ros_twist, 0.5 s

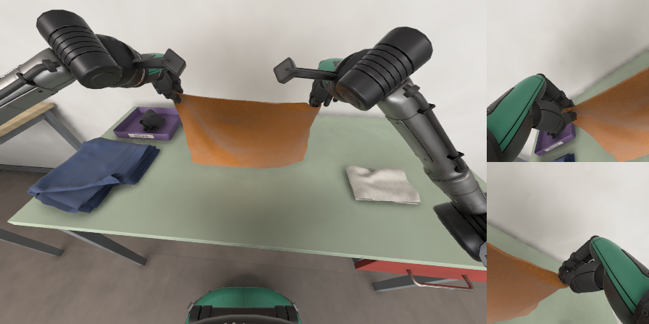R 517 -174 1106, 46 -10 -88, 86 -19 47, 0, tips 16 42 124, 22 52 126, 4 51 126, -11 42 119, -28 49 109. L 549 171 1104, 41 -3 -91, -91 7 -41, 0, tips 16 -39 124, 21 -50 126, 3 -46 124, -12 -47 121, -28 -49 110. Base. Head 0 40. Camera 139 0 1295, 68 0 -73, 0 -100 0

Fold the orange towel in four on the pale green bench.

right_twist: {linear: {x: 0.000, y: 0.000, z: 0.000}, angular: {x: 0.00, y: 0.00, z: 0.00}}
right_gripper: {position: 0.000}
right_thumb: {thumb_x: 0.000, thumb_y: 0.000, thumb_z: 0.000}
right_index: {index_x: 0.000, index_y: 0.000, index_z: 0.000}
right_middle: {middle_x: 0.000, middle_y: 0.000, middle_z: 0.000}
right_ring: {ring_x: 0.000, ring_y: 0.000, ring_z: 0.000}
right_little: {little_x: 0.000, little_y: 0.000, little_z: 0.000}
left_twist: {linear: {x: 0.001, y: 0.000, z: -0.001}, angular: {x: 0.00, y: 0.00, z: 0.00}}
left_gripper: {position: 0.000}
left_thumb: {thumb_x: 0.000, thumb_y: 0.000, thumb_z: 0.000}
left_index: {index_x: 0.000, index_y: 0.000, index_z: 0.000}
left_middle: {middle_x: 0.000, middle_y: 0.000, middle_z: 0.000}
left_ring: {ring_x: 0.000, ring_y: 0.000, ring_z: 0.000}
left_little: {little_x: 0.000, little_y: 0.000, little_z: 0.000}
cmd_vel: {linear: {x: 0.000, y: 0.000}, angular: {z: 0.000}}
head: {pan: 0.00, tilt: 0.00}
